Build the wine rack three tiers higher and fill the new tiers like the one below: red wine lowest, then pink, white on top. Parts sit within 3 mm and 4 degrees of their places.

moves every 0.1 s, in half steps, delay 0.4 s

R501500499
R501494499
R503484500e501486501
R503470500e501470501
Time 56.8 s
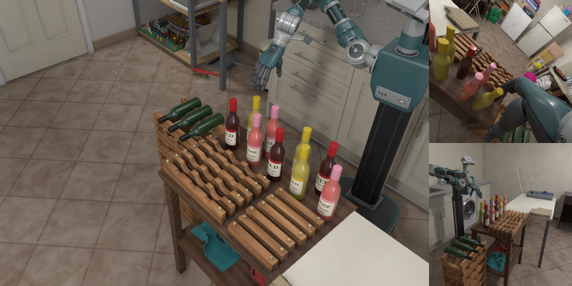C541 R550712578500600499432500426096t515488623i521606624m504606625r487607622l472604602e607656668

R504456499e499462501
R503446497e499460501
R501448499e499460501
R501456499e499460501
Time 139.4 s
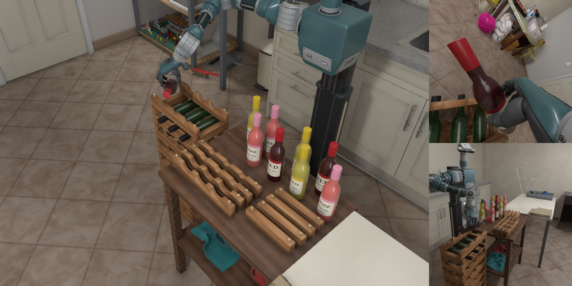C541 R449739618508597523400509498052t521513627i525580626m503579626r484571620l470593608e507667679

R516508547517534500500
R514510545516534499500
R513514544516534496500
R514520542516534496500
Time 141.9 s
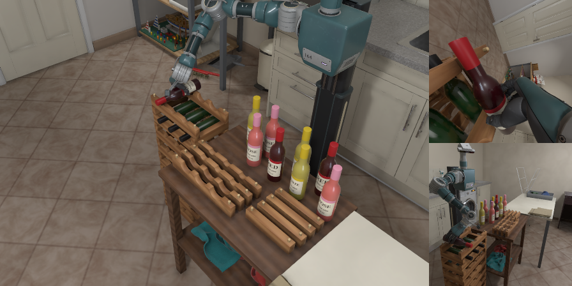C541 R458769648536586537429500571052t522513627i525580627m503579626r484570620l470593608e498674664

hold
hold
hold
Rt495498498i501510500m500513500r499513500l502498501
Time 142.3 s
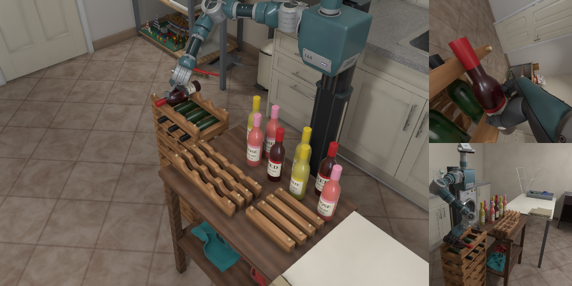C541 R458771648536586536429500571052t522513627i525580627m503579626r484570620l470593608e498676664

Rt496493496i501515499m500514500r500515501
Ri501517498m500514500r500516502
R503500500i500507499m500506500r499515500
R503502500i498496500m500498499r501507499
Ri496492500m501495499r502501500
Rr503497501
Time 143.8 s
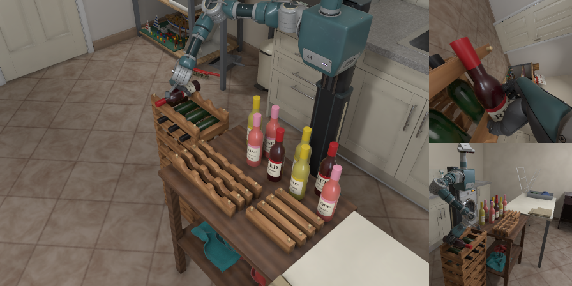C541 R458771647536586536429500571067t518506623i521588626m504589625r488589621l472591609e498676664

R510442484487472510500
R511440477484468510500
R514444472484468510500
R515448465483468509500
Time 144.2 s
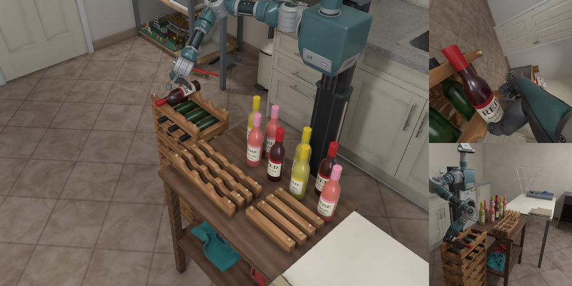C541 R458760647533587536426500567073t515503624i521591626m504591625r487591622l473589609e501672671

R517450458483468509500
R517454449483466506500
R518458442482466504500
R521462436482468504500
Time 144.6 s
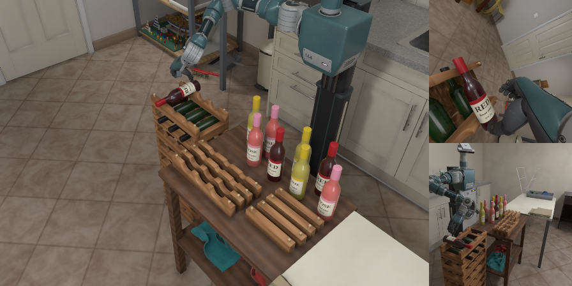C541 R459748642518593532413500549073t515503624i521591626m504591625r487591622l473589609e510670682

R522466432482468504500
R521468425480468503500
R521472419479466501500
R524474414480466500500
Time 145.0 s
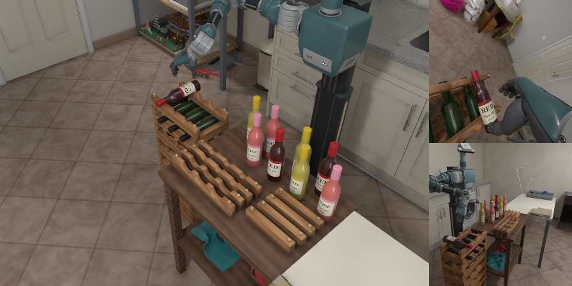C541 R462738631506597523403500526073t515503624i521591626m504591625r487591622l473589609e516670688

R525478409480468497500
R527480405480468497500
R528480407480466497500
R534480409482466496500e477490477
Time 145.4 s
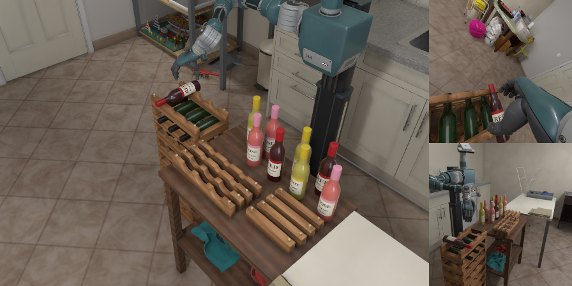C541 R466731615500600509400500501073t515503624i521591626m504591625r487591622l473589609e517670689

R538480411482468493500e477488475
R541482414482468493500e480490475
R542482418482466493500
R549480422482466490500
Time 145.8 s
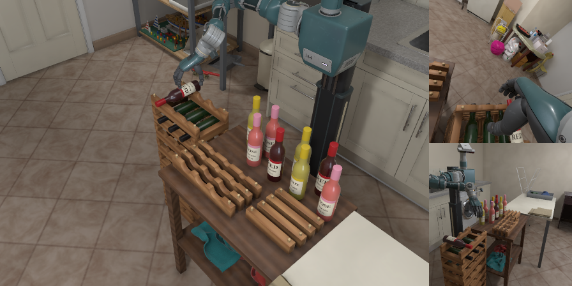C541 R471727594501600495403500476073t515503624i521591626m504591625r487591622l473589609e512669684

R554480424483468489500
R556480426483468489500
R561482428484466487500
R565482432484466487500
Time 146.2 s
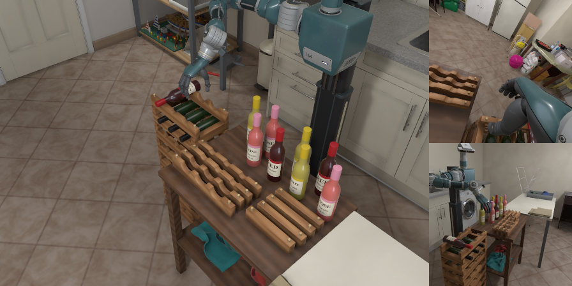C541 R479723575509598483412500453073t515503624i521591626m504591625r487591622l473589609e506667678

R569482436487468487500
R573482438489468486500
R578482439487466484500
R582482443489466483500
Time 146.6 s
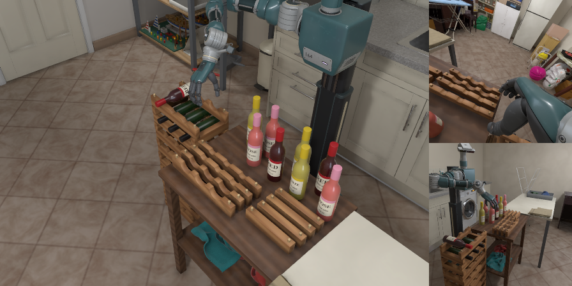C541 R492719559523594476426500432073t515503624i521591626m504591625r487591622l473589609e501666670

R585482446491468483500
R585484449491468483500
R582486452491466483500
R575486453493466482500
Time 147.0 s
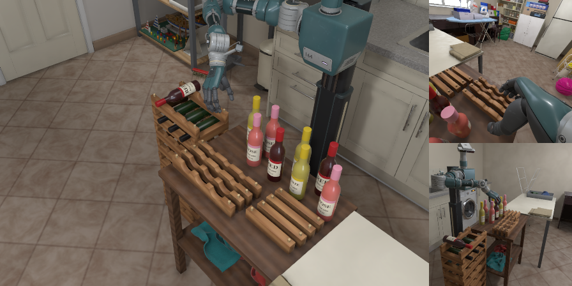C541 R507715545538589475446500416073t515503624i521591626m504591625r487591622l473589609e495667660

R572488456496468482500
R566492459496468482500e487486431
R562494463497466480500
R554494466499468482500
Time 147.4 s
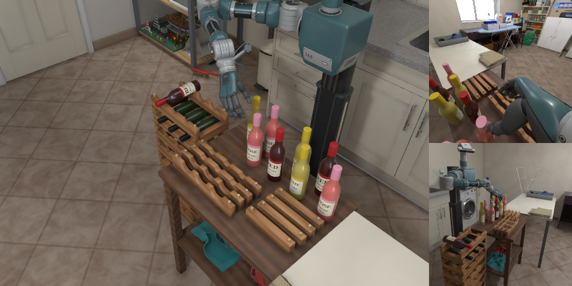C541 R525711534555581481468499405073t515503624i521591626m504591625r487591622l473589609e491669647

R549498470500468480500
R542500472501466482500
R538504476501466482500
R532506479504468482500
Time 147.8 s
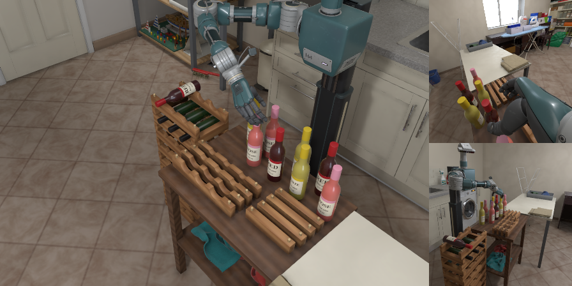C541 R540709525569572494493499400073t515503624i521591626m504591625r487591622l473589609e488669632

R525508483506468483500
R517508489504470484500
R510510493504476487500
R506514497503484492500
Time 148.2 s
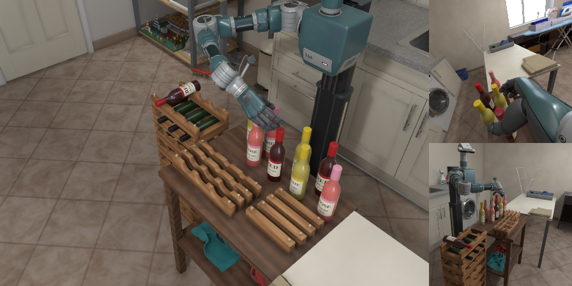C541 R549708520577562514518499402073t515503624i521591626m504591625r487591622l473589609e489679617

R506518500501490496500e507508482
R503512500501496499500e503502492
hold
hold
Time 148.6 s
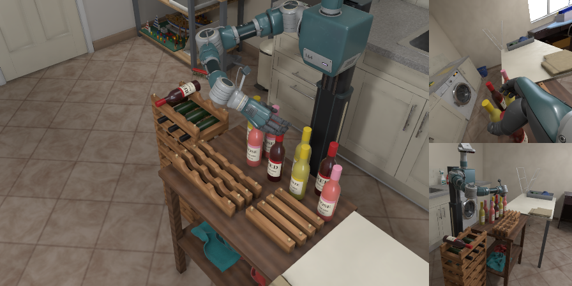C541 R552710517579552533539499408073t515503624i521591626m504591625r487591622l473589609e492687605

hold
hold
R504518499
R503540500
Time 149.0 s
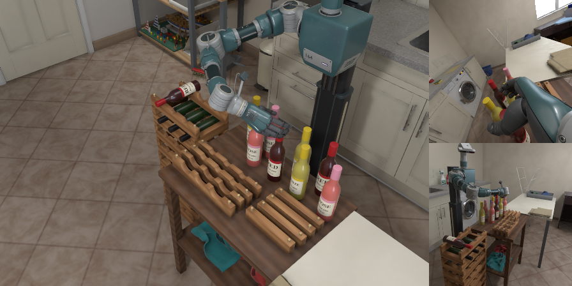C541 R552712518579550537543499410073t515503624i521591626m504591625r487591622l473589609e493688602

R503566500
R504582501e513538496
R504600501e518544493
R503610500e524552490
R504612501e527554487
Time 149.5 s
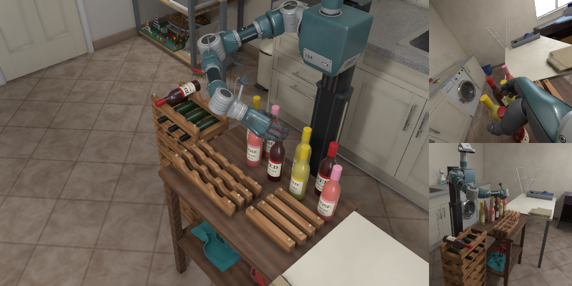C541 R552718517579550536542499409073t515503624i521591626m504591625r487591622l473589609e494690602

R504606501e528550486
R503586500
R503568500
R503548500
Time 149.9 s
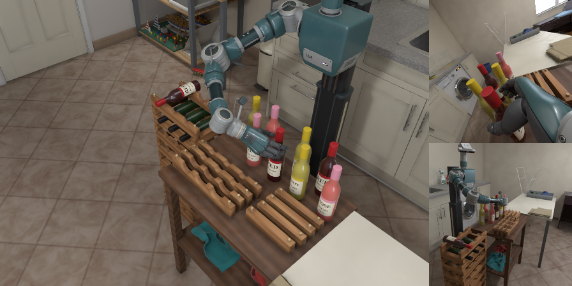C541 R553740517579549537543499410073t515503624i521591626m504591625r487591622l473589609e498700601

R501534501
R503520500
R503514500
hold
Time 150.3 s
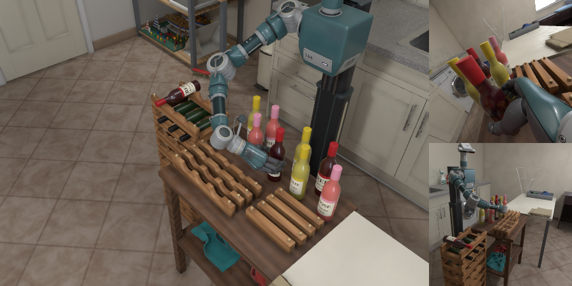C541 R553758517579549537542499409073t515503624i521591626m504591625r487591622l473589609e503709599

hold
hold
hold
hold
